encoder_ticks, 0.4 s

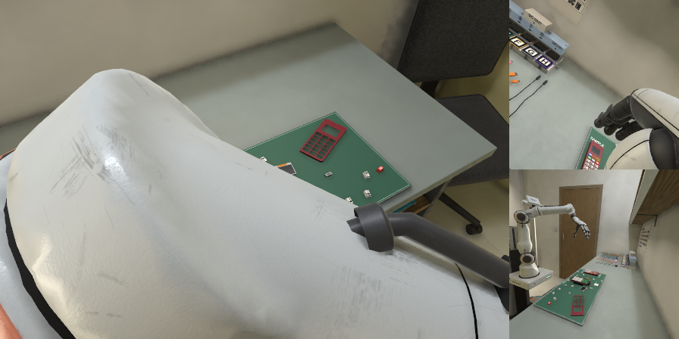R joints -45 -9 86 -53 92 18, 457 285 325, 0 0 -100, 100 0 0, 136, tips 21 -16 175, 30 148 177, 6 149 178, -18 150 173, -40 147 146. Torso joints 357. Base. Camera 262 267 688, 53 -35 -77, -50 -86 5
1538,1943,3025,1444,3090,2248,136,21,-16,175,30,148,177,6,149,178,-18,150,173,-40,147,146,357,0,0,2048

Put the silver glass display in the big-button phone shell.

1537,1945,3018,1442,3096,2244,136,21,-15,175,30,148,177,6,149,178,-18,150,173,-40,147,146,342,0,0,2048
